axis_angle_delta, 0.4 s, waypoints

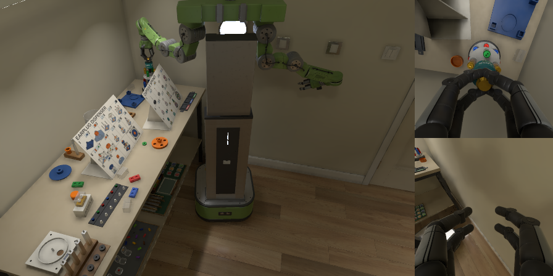R 264 -546 160, 67 51 -54, 60 -80 0, 40, tips 18 -28 147, 18 28 146, -18 28 146, -18 -28 147. L 499 553 255, 0 0 -100, 13 99 0, 0, tips 21 2 144, 18 -7 145, -18 -1 143, -18 8 146. Base. Camera -1484 116 1150, 77 0 -64, 0 -100 -1

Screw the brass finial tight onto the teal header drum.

right position: 0.0 -0.1 0.0; rotation: -1.00 -0.06 -0.04 0.7; gripper: 4.0; thumb: 0.0 0.1 0.0; index: 0.0 0.0 0.0; middle: 0.0 0.0 0.0; ring: 0.0 0.0 -0.1
left position: -0.1 0.0 0.1; rotation: 0.00 0.02 -1.00 6.6; thumb: -0.2 -2.2 -1.4; index: 0.0 3.6 -2.5; middle: 0.0 2.9 -2.1; ring: 0.0 -3.5 -2.4
base: 0.0 0.0 0.0
